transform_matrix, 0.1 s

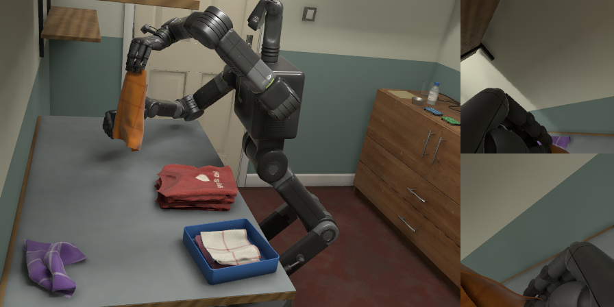R 540 21 141, 13 97 -20, 99 -14 0, 0, tips 15 40 126, 22 51 126, 4 50 127, -12 47 121, -28 49 109. L 491 52 367, 37 39 -84, -58 -61 -54, 0, tips 16 -41 125, 24 -51 126, 4 -51 126, -13 -47 122, -28 -49 109. Base. Camera 586 1617 784, -26 -88 -40, -96 23 13
right matrix: 0.030 0.991 0.132 0.540 0.198 -0.135 0.971 0.021 0.980 -0.003 -0.201 0.141; gripper: 0.000; thumb: 0.015 0.040 0.126; index: 0.022 0.051 0.126; middle: 0.004 0.050 0.127; ring: -0.012 0.047 0.121; little: -0.028 0.049 0.109
left matrix: 0.722 -0.583 0.373 0.491 -0.692 -0.609 0.388 0.052 0.001 -0.538 -0.843 0.367; gripper: 0.000; thumb: 0.016 -0.041 0.125; index: 0.024 -0.051 0.126; middle: 0.004 -0.051 0.126; ring: -0.013 -0.047 0.122; little: -0.028 -0.049 0.109
base: 0.000 0.000 0.000

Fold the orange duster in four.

right thumb: 0.018 0.064 0.116; index: 0.020 0.038 0.120; middle: 0.004 0.042 0.122; little: -0.027 0.050 0.109
left thumb: 0.017 -0.063 0.115; index: 0.020 -0.038 0.121; middle: 0.005 -0.043 0.122; little: -0.027 -0.049 0.109
